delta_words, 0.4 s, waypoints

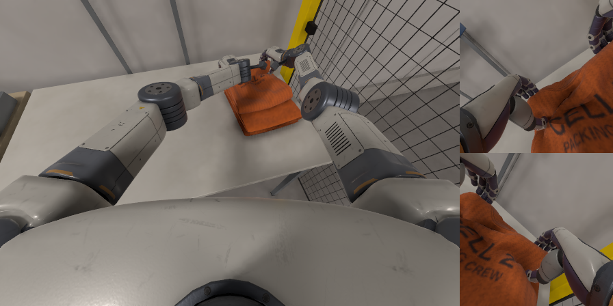R 179 494 740, -19 91 36, -44 -41 80, 58, tips 15 9 124, 21 83 126, 4 82 126, -13 83 122, -28 85 109. L 2 494 687, -12 91 39, 28 41 -87, 58, tips 15 -10 124, 21 -83 125, 4 -83 125, -12 -83 122, -28 -85 109. Base. Head 0 63. Camera 1408, 0 89 45, 100 0 0

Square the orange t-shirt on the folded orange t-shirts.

R right 2 up 5 away 1 tipaway 0 close 38t502530495i500485498m500490498r500492500l500493500 L right 2 up 5 near 2 tipaway 0 close 9t500495501i500504500m500504500r500508500l500508500 B500500500 E500499
